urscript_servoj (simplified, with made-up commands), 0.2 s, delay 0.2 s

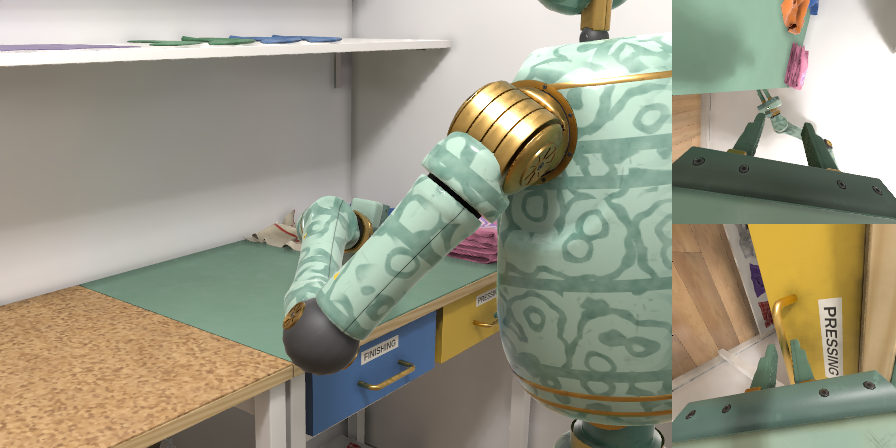R joints 59 70 -119 101 -26 -46 53, 407 -419 698, 73 -1 -68, 68 1 73, 20. L joints 38 29 -48 111 98 -55 62, 427 -38 944, 9 -94 -33, 0 -33 94, 51. Torso joints 307. Base. Camera -367 1055 1312, 63 -74 -24, -76 -64 0
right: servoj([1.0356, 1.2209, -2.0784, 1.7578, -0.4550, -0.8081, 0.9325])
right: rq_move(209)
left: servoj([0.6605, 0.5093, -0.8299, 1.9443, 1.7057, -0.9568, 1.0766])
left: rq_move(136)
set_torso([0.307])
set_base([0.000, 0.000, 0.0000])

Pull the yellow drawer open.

right: servoj([1.0266, 1.2313, -2.0776, 1.7701, -0.4644, -0.8174, 0.9386])
right: rq_move(255)
left: servoj([0.6599, 0.5102, -0.8301, 1.9480, 1.7029, -0.9563, 1.0792])
